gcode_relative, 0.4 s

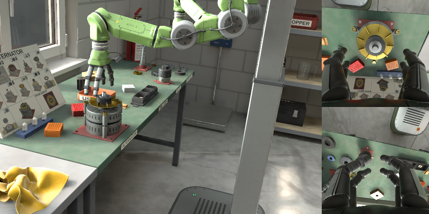R 397 -413 242, 0 0 -100, -24 97 0, 23, tips 18 -19 146, 18 20 147, -18 19 146, -18 -19 147. L 494 306 179, 0 0 -100, -4 100 0, 126, tips 18 73 147, 18 -74 146, -18 -74 147, -18 74 146. Base. Camera -118 1477 614, 27 -89 -36, -94 -32 8

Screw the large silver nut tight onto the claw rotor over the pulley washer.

T1 G91 G1 X0.0 Y0.0 Z0.0 A0.0 B0.0 C0.0 S23.3
T2 G91 G1 X2.3 Y-6.5 Z8.1 A-0.4 B-0.4 C3.9 S106.5
T2 M100 (thumb) 0.0 -14.2 0.4
T2 M100 (index) 0.0 14.2 0.0
T2 M100 (middle) 0.0 13.4 0.2
T2 M100 (ring) 0.0 -14.8 0.3
